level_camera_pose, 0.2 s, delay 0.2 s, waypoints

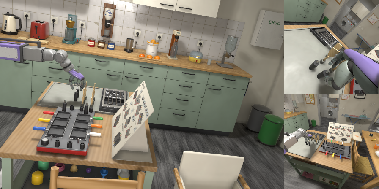R -320 624 1631, -1 100 0, 97 1 25, 34, tips 15 23 122, 23 72 123, 6 72 123, -9 31 79, -18 32 71. Base. Camera 1580, 6 34 94, 99 -17 0
R420656658499600500597501525034t500500500i500500500m500500500r500500500l500500500 B500500500

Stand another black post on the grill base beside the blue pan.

R420660658499600500597500525034t500501500i501499500m500499500r500500499l501500500 B500501500
